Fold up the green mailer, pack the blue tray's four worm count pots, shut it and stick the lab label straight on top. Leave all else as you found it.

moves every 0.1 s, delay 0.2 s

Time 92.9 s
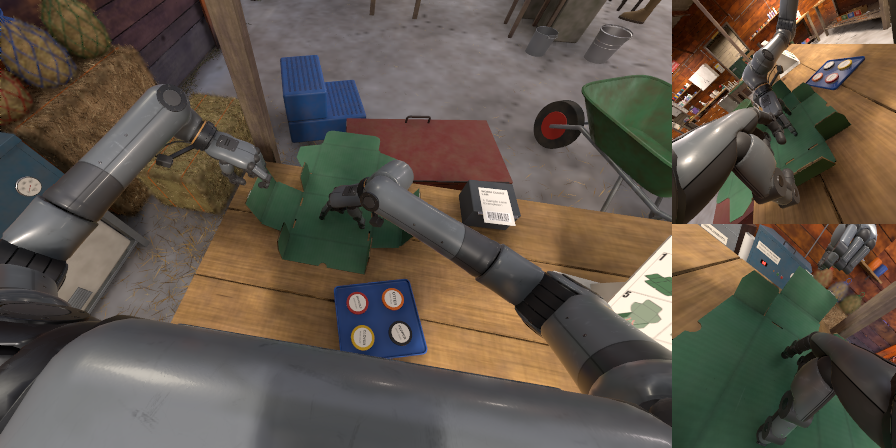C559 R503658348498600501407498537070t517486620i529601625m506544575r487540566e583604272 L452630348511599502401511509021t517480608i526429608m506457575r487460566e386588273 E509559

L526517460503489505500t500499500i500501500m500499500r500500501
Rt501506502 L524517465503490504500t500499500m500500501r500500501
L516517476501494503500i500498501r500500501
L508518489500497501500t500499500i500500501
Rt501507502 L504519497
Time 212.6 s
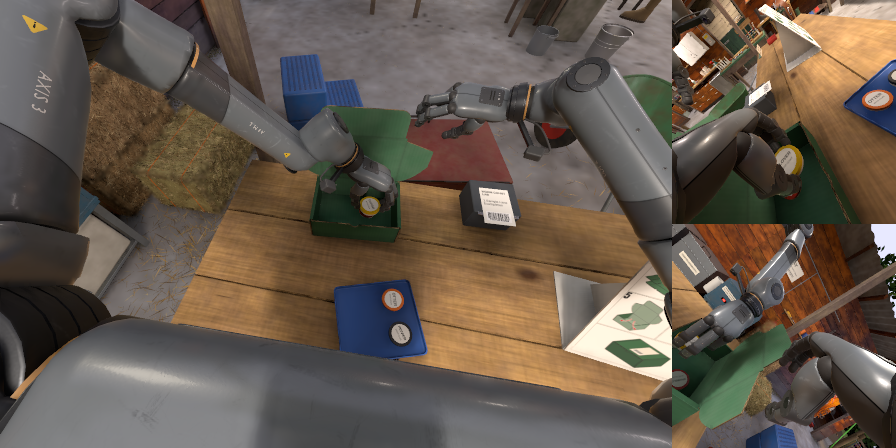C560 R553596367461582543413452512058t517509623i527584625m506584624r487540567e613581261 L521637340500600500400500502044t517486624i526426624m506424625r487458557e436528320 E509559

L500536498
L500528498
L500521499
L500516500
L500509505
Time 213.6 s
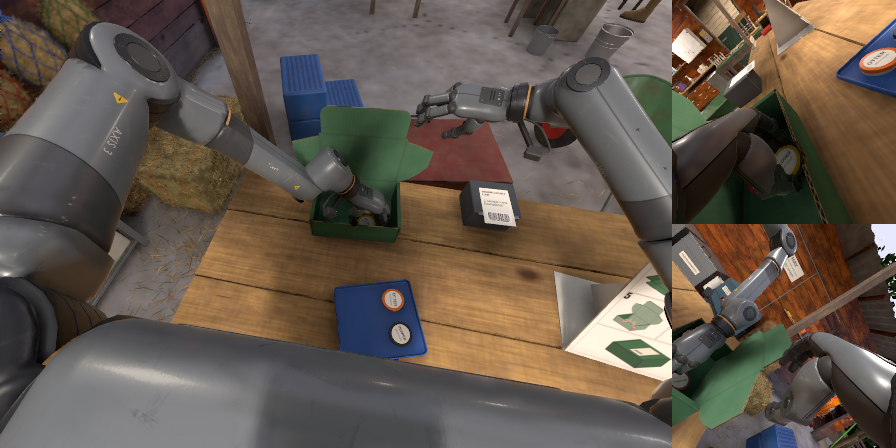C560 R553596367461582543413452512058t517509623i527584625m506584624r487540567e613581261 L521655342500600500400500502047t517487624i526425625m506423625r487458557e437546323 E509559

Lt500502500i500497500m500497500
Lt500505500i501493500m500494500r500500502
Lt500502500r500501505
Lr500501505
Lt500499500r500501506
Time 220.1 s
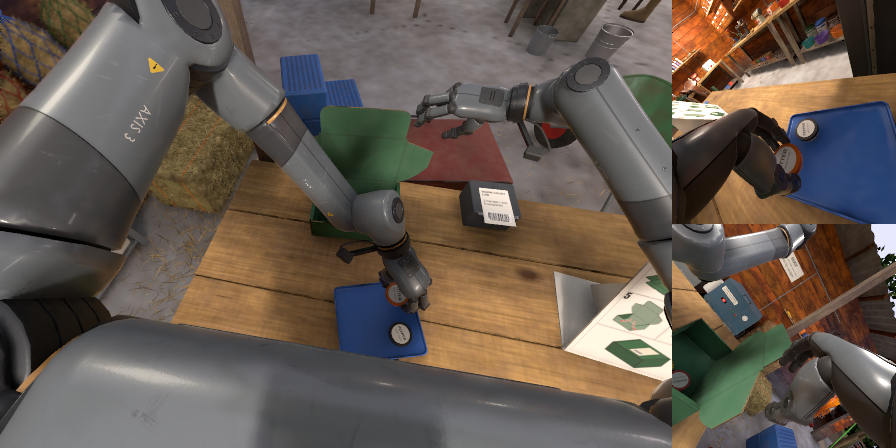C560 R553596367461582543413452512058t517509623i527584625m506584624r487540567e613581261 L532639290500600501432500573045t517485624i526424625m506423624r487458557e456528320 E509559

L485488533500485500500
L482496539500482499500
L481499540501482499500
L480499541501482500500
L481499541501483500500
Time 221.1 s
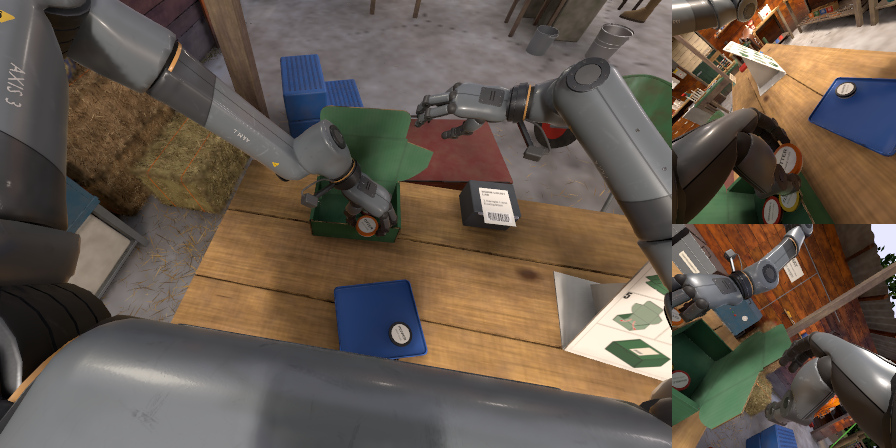C560 R553596367461582543413452512058t517509623i527584625m506584624r487540567e613581261 L515630329501600502403500523045t517485624i526424625m506423624r487458556e429523317 E509559

L482499540502483500500
L484499536502485499500
L487499530501487499500
L491499520501491500500
L494499512501495500500
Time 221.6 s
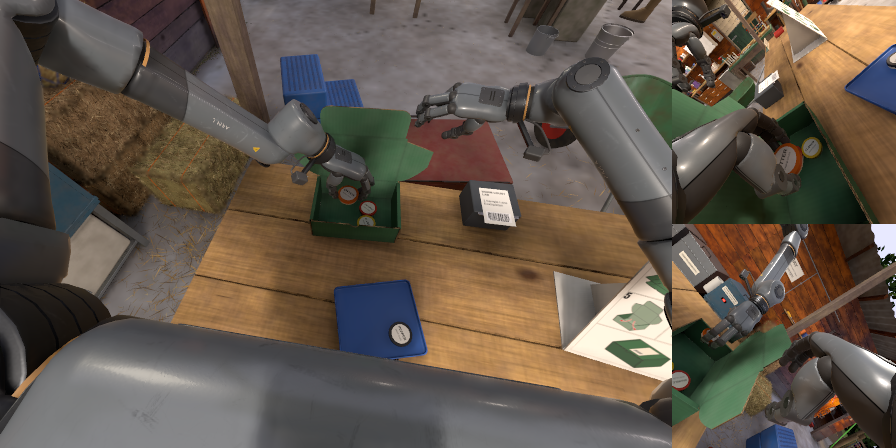C560 R553596367461582543413452512058t517509623i527584625m506584624r487540567e613581261 L505629352501600504401502490045t517485624i526424625m506423624r487458556e423525316 E509559

L498499505
L500500501500499500500
hold
hold
L500510500
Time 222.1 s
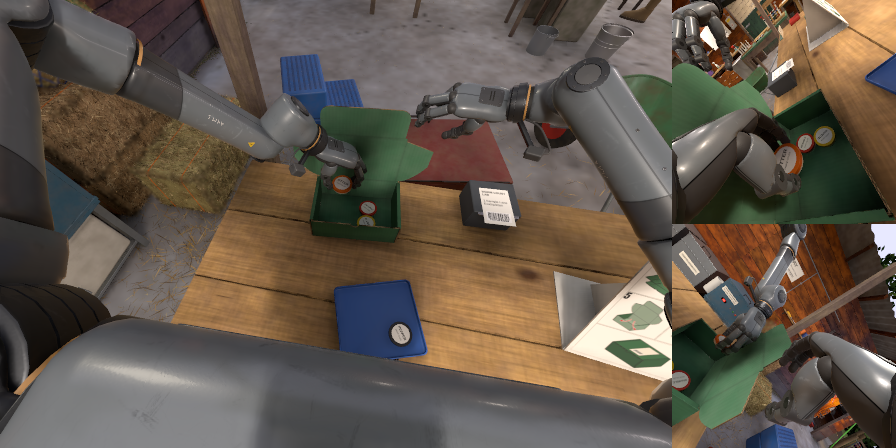C560 R553596367461582543413452512058t517509623i527584625m506584624r487540567e613581261 L504629356501600505401502485045t517485624i526424625m506423624r487458556e422525316 E509559

L500521500
L500530501
L500534502
L500535501
L500532500
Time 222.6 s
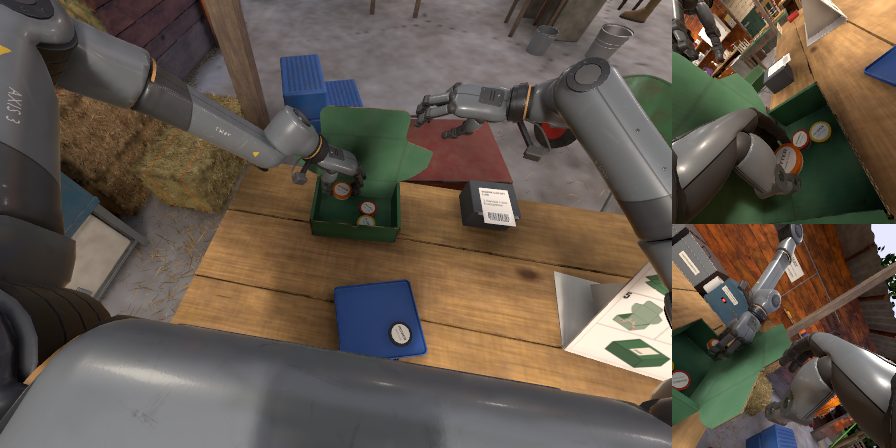C560 R553596367461582543413452512058t517509623i527584625m506584624r487540567e613581261 L504639356501600505401501485045t517485624i526424625m506423624r487458556e422535318 E509559

L500524500
L500516500
L500513500
L501512499t501491499i500504499m500504499r500499500
Lt500497500i500501500m500501500
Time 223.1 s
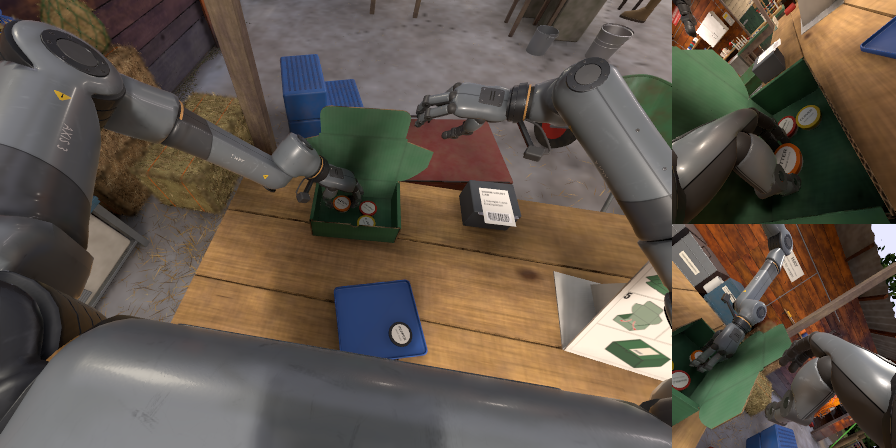C560 R553596367462582543413452512058t517509623i527584625m506584624r487540567e613581261 L504653356501600505401501485045t517485624i526424625m506423624r487458556e423547320 E509559

L500502499t500501500i500499500m500499500r500501500
Lt500501500i500499500m500499500r500501500
Lt500502500i500498500m500498500
Lt500502500i500498500m500498500
Lt500504500i500495500m500496500r500500502
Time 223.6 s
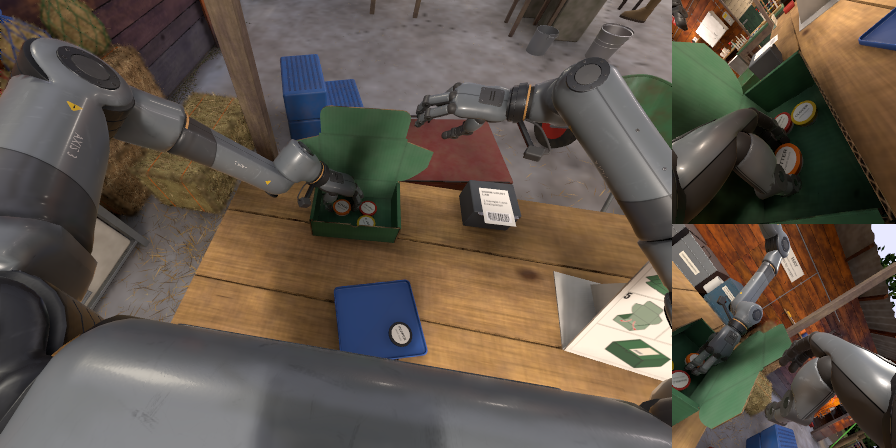C560 R553596367461582543413452512058t517509623i527584625m506584624r487540567e613581261 L504655356501600505401501485048t517486624i526422625m506421625r487458556e423549320 E509559

Lr500501505
Lt500502500r500501505
Lr500501506
Lm500499500r500500505
Lr500500504
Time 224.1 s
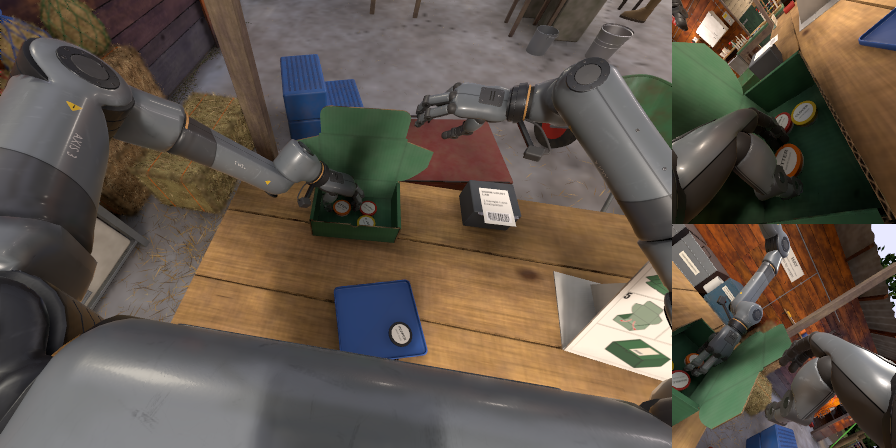C560 R553596367461582543413452512058t517509623i527584625m506584624r487540567e613581261 L504655356501600505401501485056t517490624i527417625m506417625r487460562e423548320 E509559

Lr500500503
hold
hold
L500486500
L500471501
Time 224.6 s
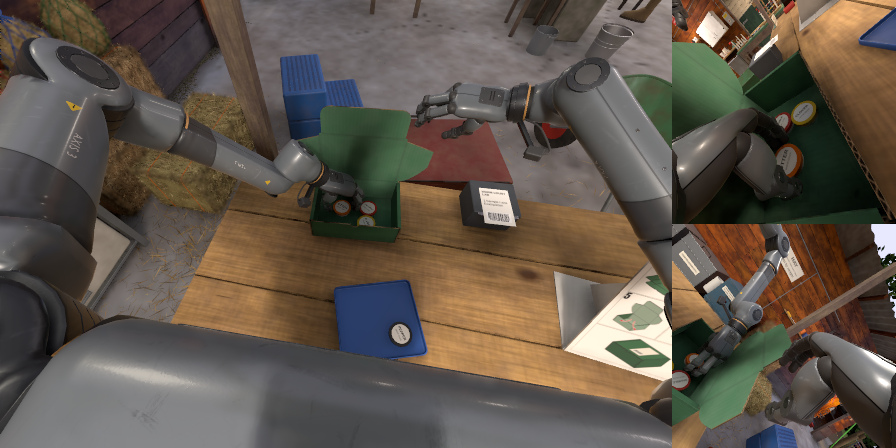C560 R553596367461582543413452512058t517509623i527584625m506584624r487540567e613581261 L504655356501600505401501485057t517490624i527417625m506417625r487460567e423548320 E509559

L500458501
L500452498500501500500t500501500i500498500m500498500
L503455490500503501500
L507465479499505501500m500499500
L512484467499508500500
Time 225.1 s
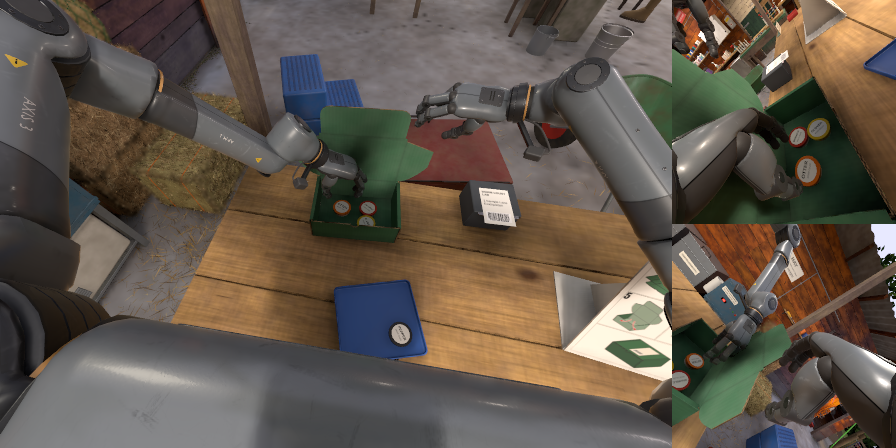C560 R553596367461582543413452512058t517509623i527584625m506584624r487540567e613581261 L505632353501600506401501488059t517491624i527416625m506415625r487460567e422529317 E509559

L516501457499511500500
L518508452499513501500
L518508452499513501500
L518508452499513500500
L518509452499513500500
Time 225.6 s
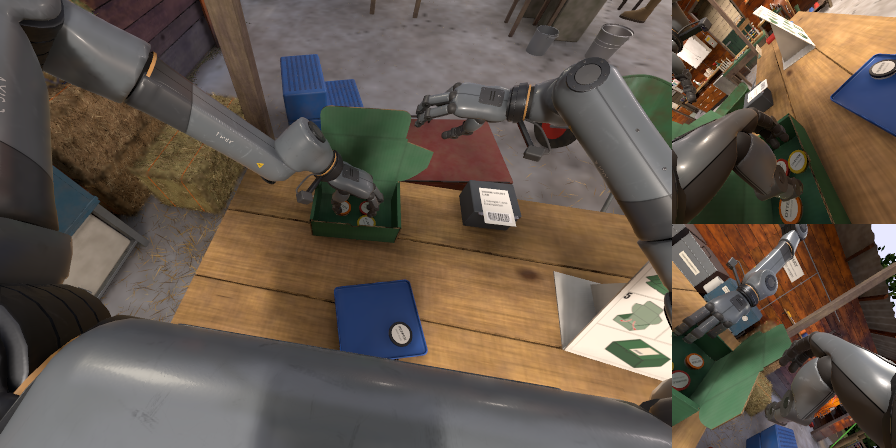C560 R553596367461582543413452512058t517509623i527584625m506584624r487540567e613581261 L513633329501600504400500509059t517491624i527415625m506415625r487460567e426525317 E509559

L517509451498513500500
L517508452498512500500
L518508452499512500500
L518508453499512500500
L517508452499512500500
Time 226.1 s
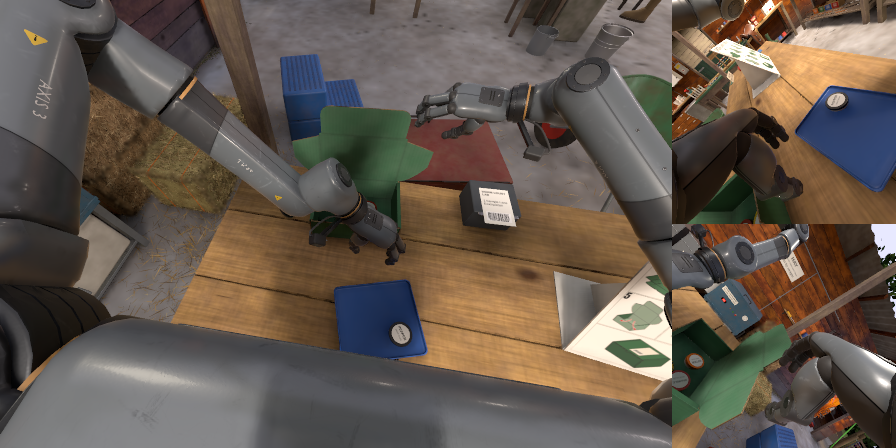C560 R553596367462582543413452512058t517509623i527584625m506584624r487540567e613581261 L523638303501600502405500532059t517491624i527415625m506415625r487460567e435529320 E509559

L517508452499513500500
L517509453499512500500
L517508455499512500500
L513506465500509500500
L509504476500506500500
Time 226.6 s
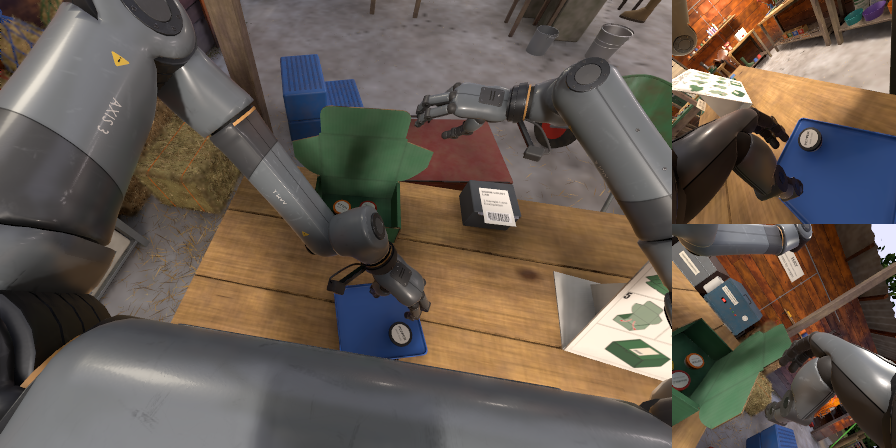C560 R553596367462582543413452512058t517509623i527584625m506584624r487540567e613581261 L532642277500600500415500553059t517491624i527415625m506415625r487460567e453535322 E509559

L505502484499504500500
L503501490499503500500
L502501494
hold
hold
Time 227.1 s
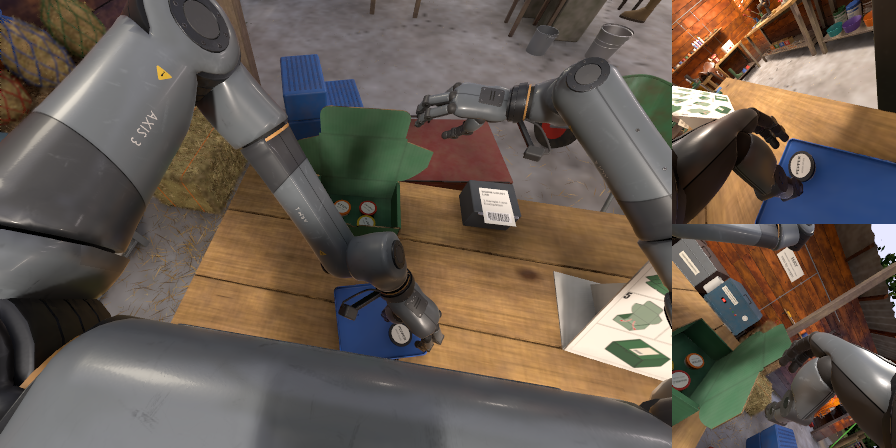C560 R553596367462582543413452512058t517509623i527584625m506584624r487540567e613581261 L534644271500600500418500558059t517491624i527415625m506415625r487460567e460536321 E509559

hold
L501510499
L502520498
L501521498
L500518499
L500516499
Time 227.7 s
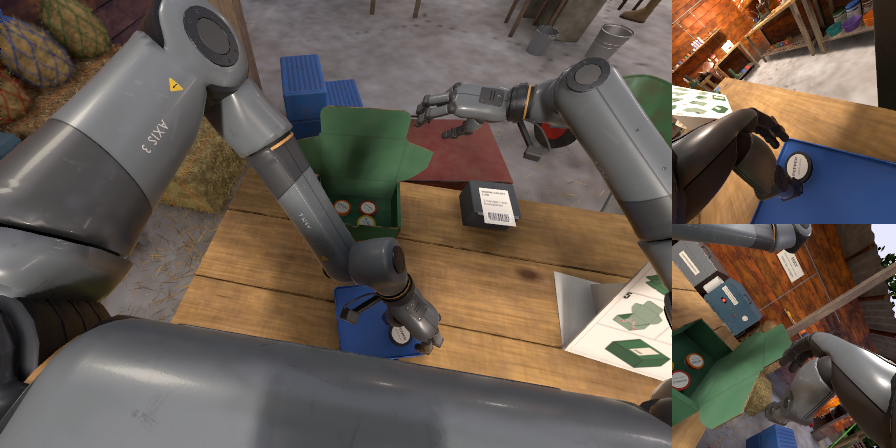C560 R553596367461582543413452512058t517509623i527584625m506584624r487540567e613581261 L534649270500600500418500558059t517491624i527415625m506415625r487460567e461543322 E509559

L500514499
L500509500
hold
hold
Lt500498500i500503500m500503500
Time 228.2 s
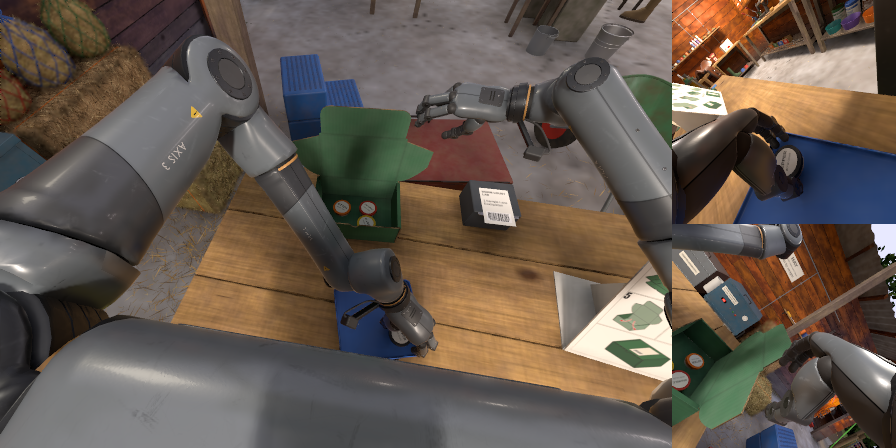C560 R553596367461582543413452512058t517509623i527584625m506584624r487540567e613581261 L535656270500600500418500557059t517491624i527415625m506415625r487460567e461549322 E509559

Lt500495500i499505500m500505500
Lm500505500
Lt500496500i500505500m500505500
Lt500496500i500505500m500505500
Li500505500m500505500
Lt500501500i500505500m500500499
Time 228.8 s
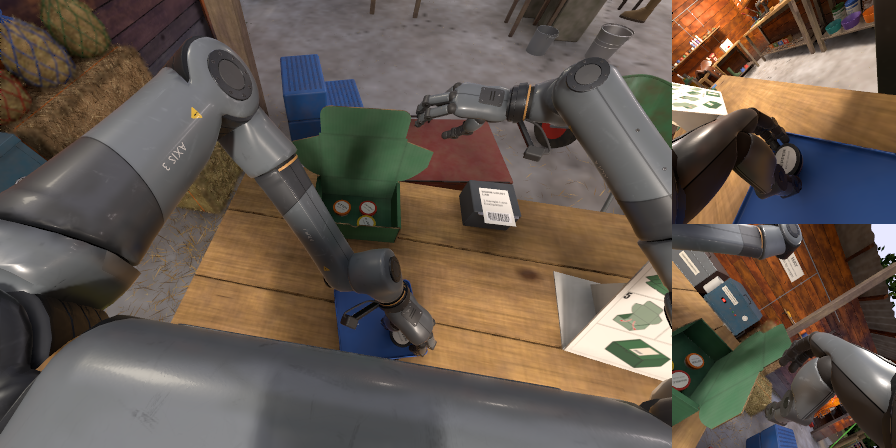C560 R553596367461582543413452512058t517509623i527584625m506584624r487540567e613581261 L535656270500600500418500557048t517486624i526422625m506422625r487460567e461549322 E509559

Lt500497500i500501500m500501500
Lt501492499i500501500m500503499r500500498
Lt501487498i500503499m500505499r500500497
hold
Li500506500m500507499r500500497
Li500506500r500500497
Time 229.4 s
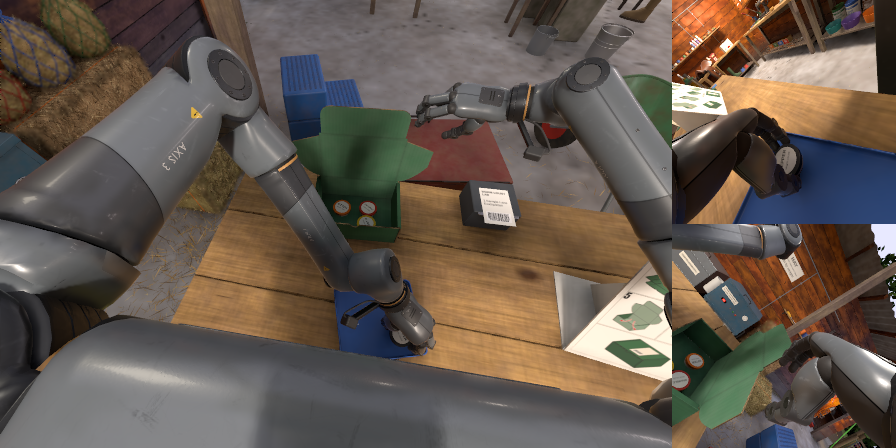C560 R553596367461582543413452512058t517509623i527584625m506584624r487540567e613581261 L535656270500600500418500557045t517485623i526423625m506423625r487460564e461549322 E509559

hold
Lr500500497
L499498500
L499488500
L500477500r500499497
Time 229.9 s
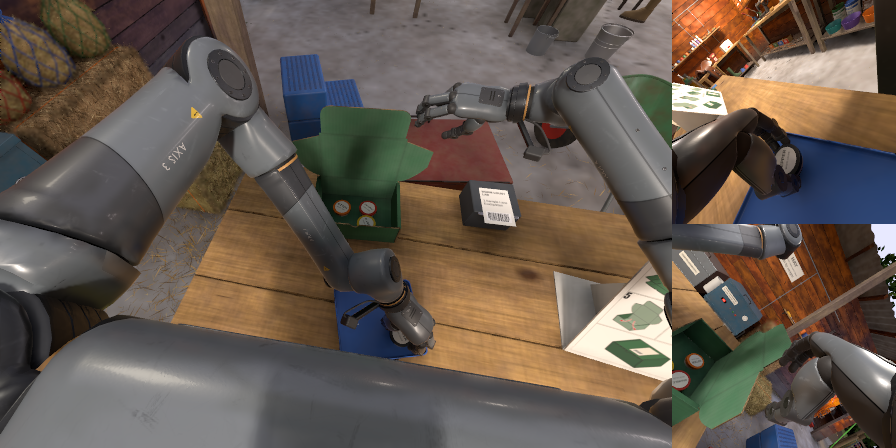C560 R553596367461582543413452512058t517509623i527584625m506584624r487540567e613581261 L535656270500600500418500557045t517485623i526424625m506423625r487460560e461549322 E509559

L500466500
L500460501
L496458509500499500500
L491462519500496500500r500498499
L485475532500493500500
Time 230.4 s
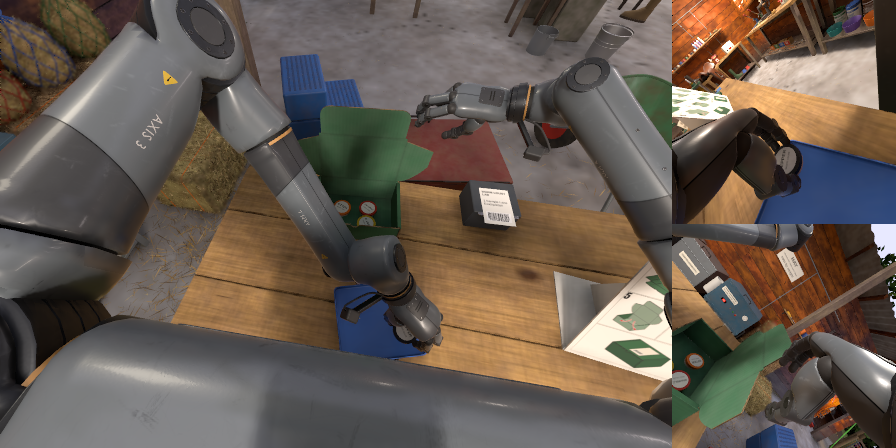C560 R553596367461581543413452512058t517509623i527584625m506584624r487540567e612581261 L534637272500600500418500557045t517485623i526424625m506423625r487459557e458530321 E509559

L480489542500490501500
L479497546500489501500
L479499546500489500500
L479499546500489500500
L479499546500489500500
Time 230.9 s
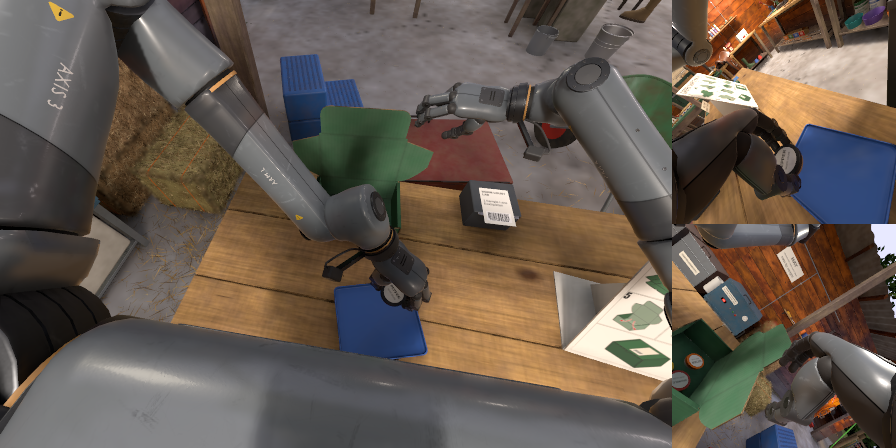C560 R553596367461582543413452512058t517509623i527584625m506584624r487540567e613581260 L526630291500600500410500543045t517485623i526424625m506423625r486457556e441522319 E509559

L479499545500489501500
L478500545500489501500
L479499546501489500500e479502495
L479499546501489500500
L479499545500489500500
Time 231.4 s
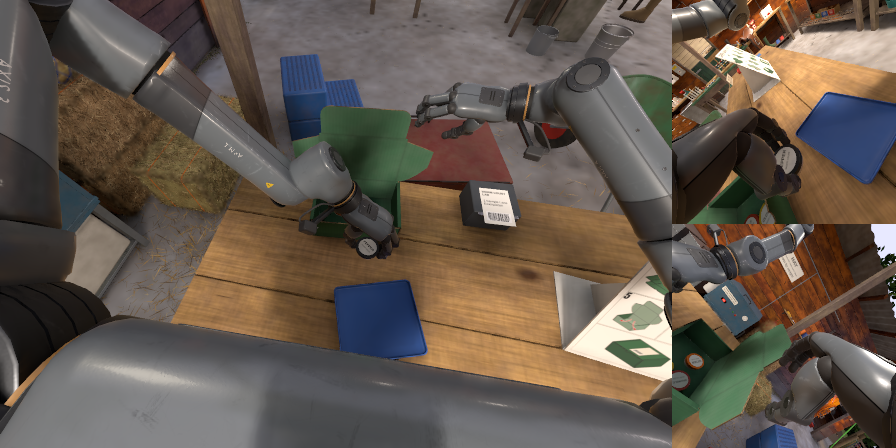C560 R553596367461582543413452512058t517509623i527584625m506584624r487540567e613581261 L514630316500600500403500524045t517485623i526424625m506423625r486457556e427521316 E509559

L480499544500490501500
L484499536500492501500
L489499527500493500500
L492500517501495500500
L494500510
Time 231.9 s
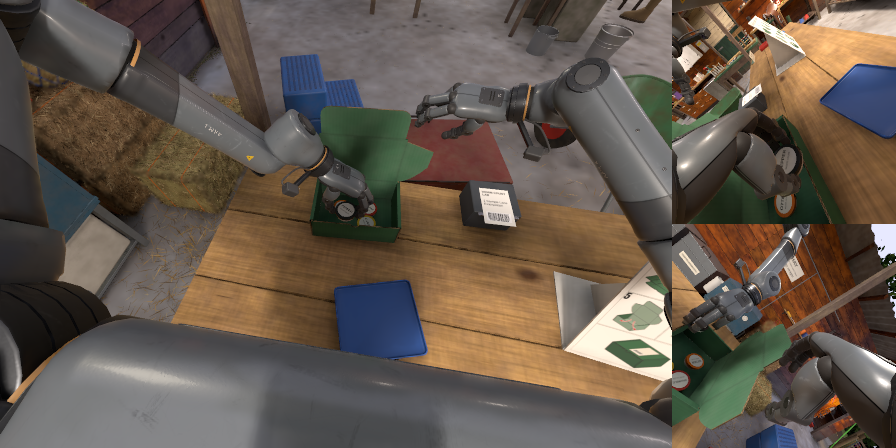C560 R553596367461582543413452512058t517509623i527584625m506584624r487540567e613581261 L504629338500600499400500506045t517485623i526424625m506423625r486457556e422522315 E509559

L497499505500499500500
hold
hold
hold
hold
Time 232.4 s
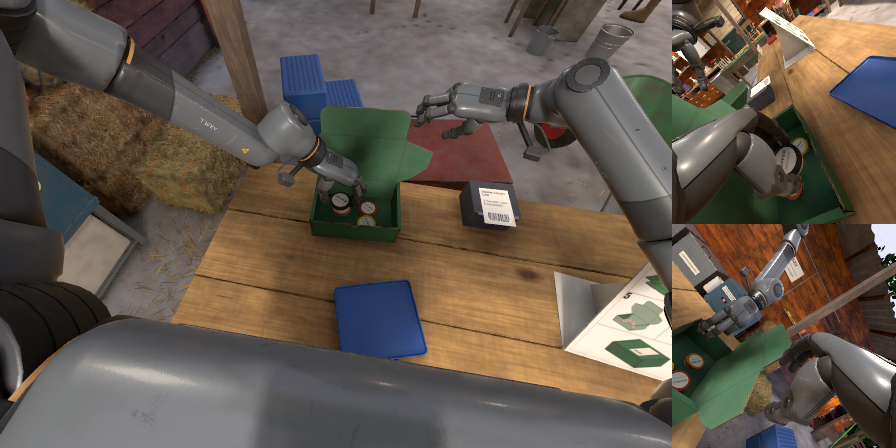C560 R553596367461582543413452512058t517509623i527584625m506584624r487540567e613581261 L502629342500600500400500502045t517485623i526424625m506423625r486457556e422522314 E509559

L500514499
L500529498
L500539498
L500541499
L500536498
L500528498
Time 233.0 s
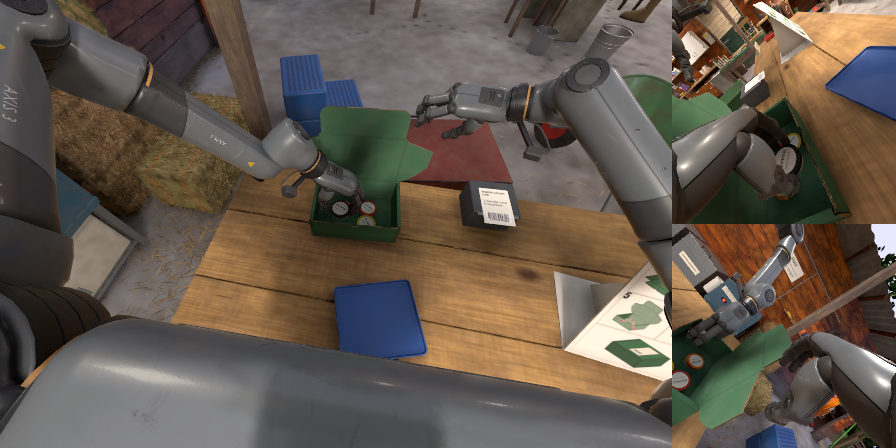C560 R553596367462582543413452512058t517509623i527584625m506584624r487540567e613581260 L502644342500600499400500502045t517485623i526424625m506423625r486457556e422535318 E509559

L500521499
L500516500
L500509505
L501503509t500492499i500504499m500505498
L501500508t500497500i500501500m500502500
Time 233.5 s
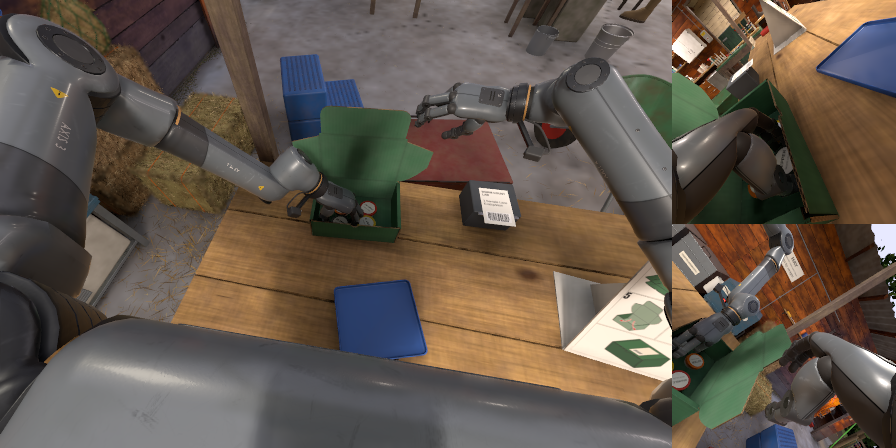C560 R553596367462582543413452512058t517509623i527584625m506584624r487540567e613581261 L502655342500600500400500502045t517485623i526424625m506423625r486457556e423545320 E509559

Lt500501500i500499500m500499500
Lt500501500i500498500m500498500
L500499499t500502500i500498500m500498500
Lt500502500i500497500m500498500
Lt500504500i501494500m500495500r500501502
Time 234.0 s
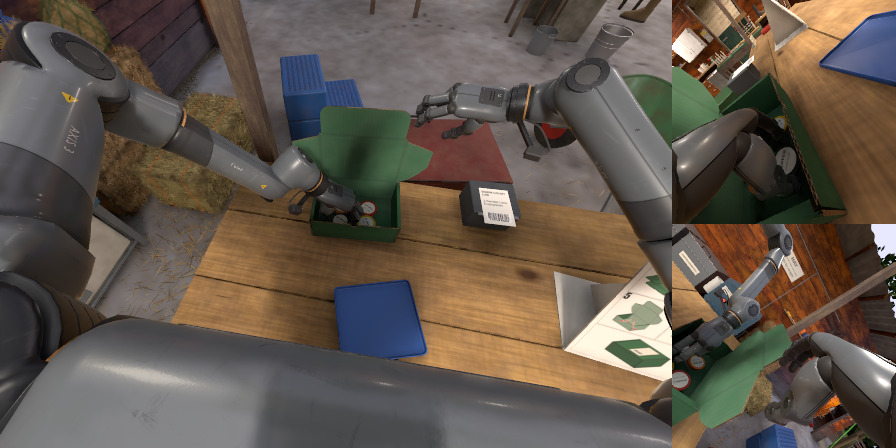C560 R553596367461582543413452512058t517509623i527584625m506584624r487540567e613581261 L503655344500600500400500502049t517487623i526422625m506421625r486457556e424545320 E509559

Lt500502500r500502505
Li500497500m500497500r500503506
Lr500502507
Lr500501505
Lr500500504
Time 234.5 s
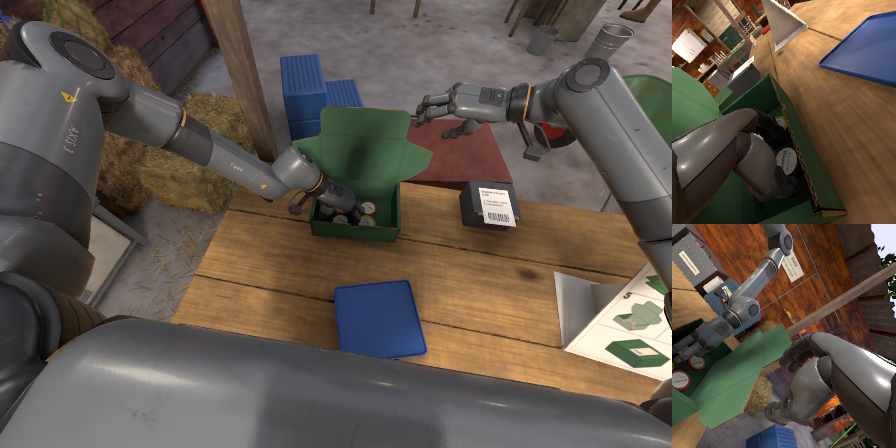C560 R553596367461582543413452512058t517509623i527584625m506584624r487540567e613581261 L503655344500600500400500502056t516490623i527417625m506417625r487459561e423545320 E509559

hold
hold
L500488500
L500474500
L500461500
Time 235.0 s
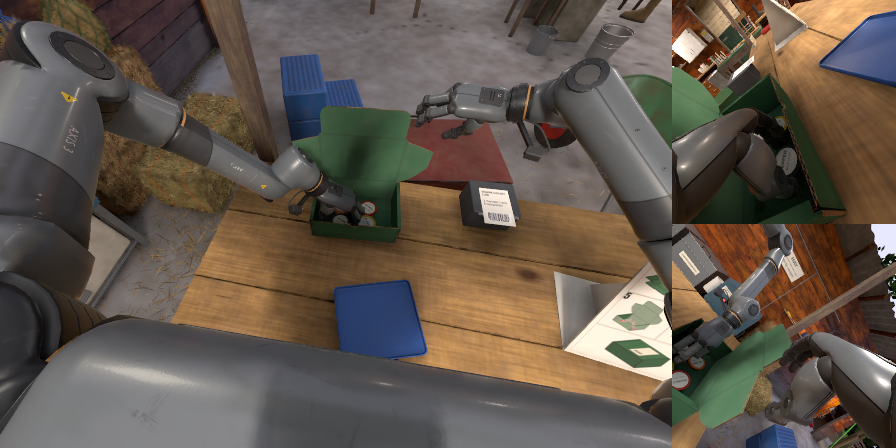C560 R553596367461582543413452512058t517509623i527584625m506584624r487540567e613581260 L503651344500600500400500502057t516490623i527417625m506417625r487460566e423543320 E509559

L498455500
L492455501501501501500
L483462501501502502500
L469477503502503504500
L459494503504505505500e480489486
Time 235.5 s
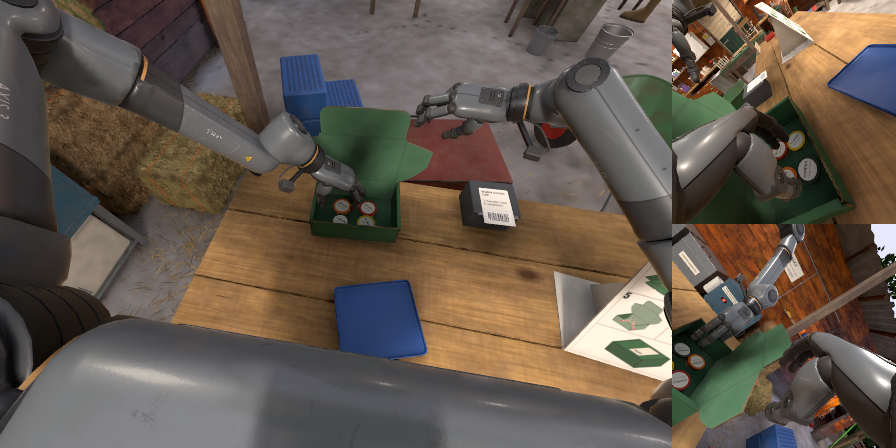C560 R553596367461581543413452512058t517509623i527584625m506584624r487540567e612581261 L499631345499600502400499504057t516490623i527417625m506417625r487460566e420523315 E509559

L460511503504505505500e477507491
L467524502503504504500e481519497
L482532501e489527503
L495534500e494531506
L501526500e499524506
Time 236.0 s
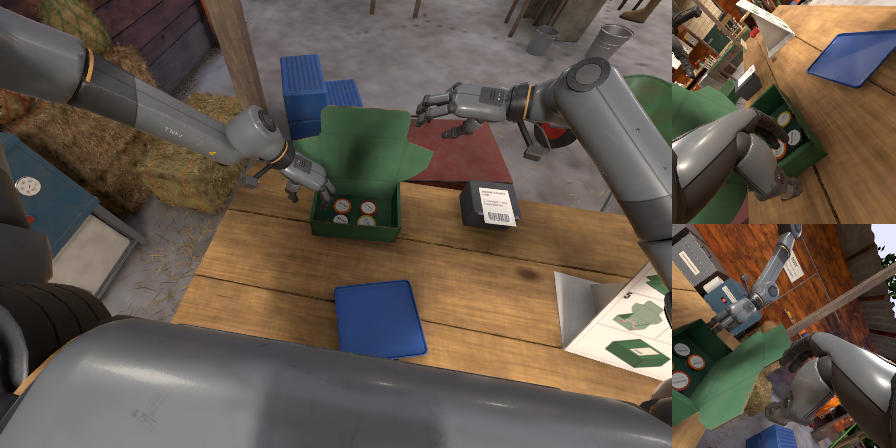C560 R553596367462582543413452512058t517509623i527584625m506584624r487540567e613581261 L481640346492599508401492510056t516490623i527417625m506417625r487460566e411527311 E509559

L501516500e501514504
L501511500e499511502
L500510499
L499510499r500500501
L498513499
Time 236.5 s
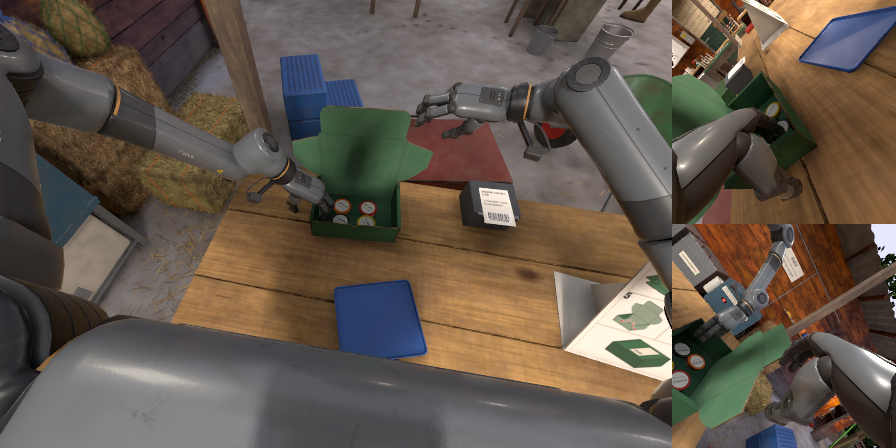C560 R553596367461581543413452512058t517509623i527584625m506584624r487540567e613581261 L482647347493599509401492510056t516490623i527417625m506417625r487460565e410536313 E509559

L498514499r500500503
hold
hold
hold
L497498500r500500505
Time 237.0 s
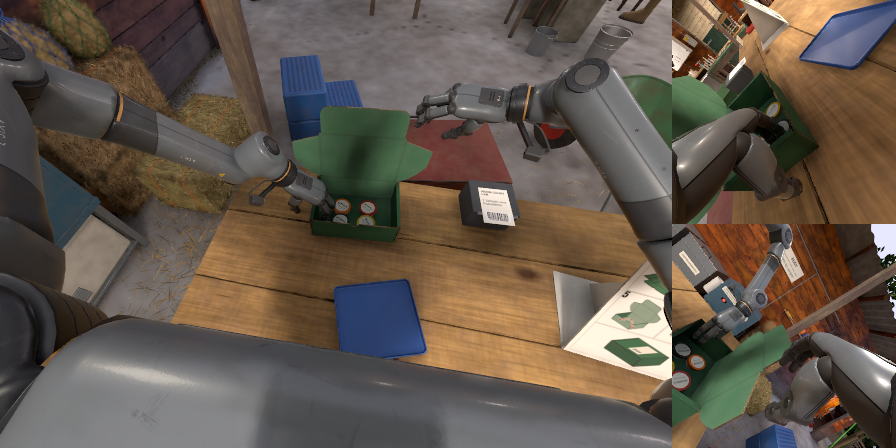C559 R553596367461581543413452512058t517509623i527584625m506584624r487540567e613581261 L482648348494599511401493510056t516490623i527417625m506417625r487460563e409538314 E509559

L499483500t500501500i500499500m500499500
L502466502r500499504
L500454501499500500500r500499500e491472487
L492453501502499495500m500499500r500499499e473488477
L483458504504498490500r500500498e460500468
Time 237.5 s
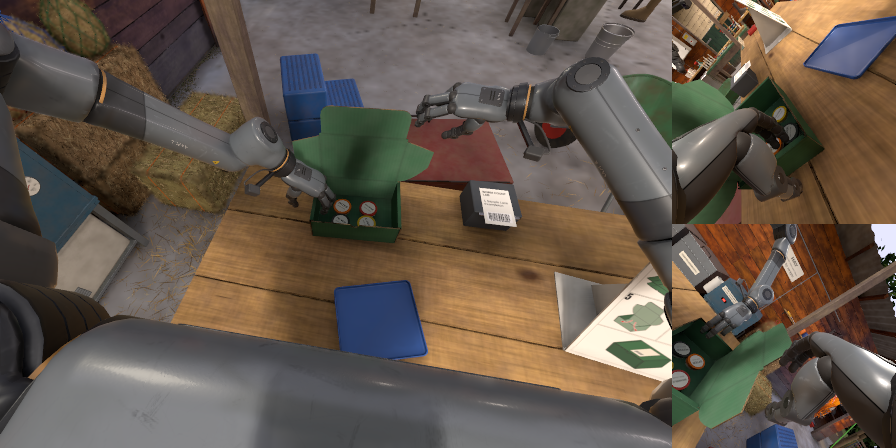C560 R553596367461582543413452512058t517509623i527584625m506584624r487540567e612581261 L482632347494599509401493510058t516490623i527416625m506416625r487460568e408528310 E509559

L477462508505498486500
L475463511506498484500
L477465515507498484500
R503500499 L481467519507498485500
R514500496e505496494 L484469527507497484500
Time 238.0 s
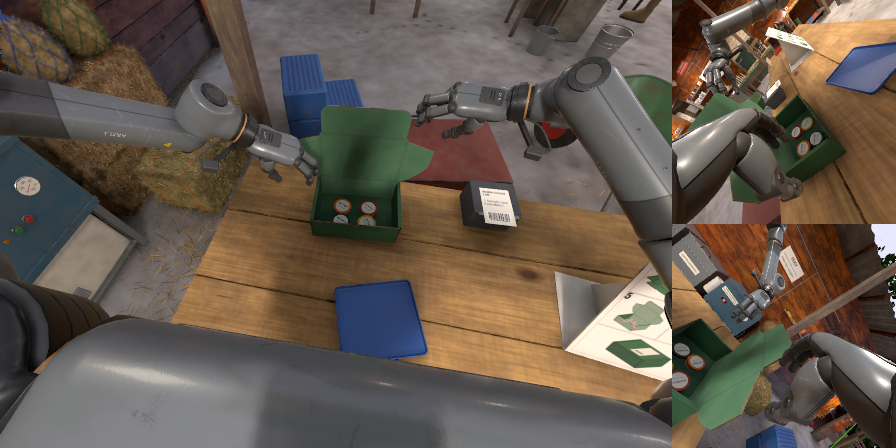C560 R553596367461582543413452512058t517509623i527584625m506584624r487540567e613581261 L471611353519596520402518507058t516491623i527416625m506415625r487460567e388530291 E509559

R524500494 L486472534507497484500
R526501493 L487475537507498485500
R522501494500501500500 L490477537507498486500
R513500497 L493483529505498489500
L495489518503498493500
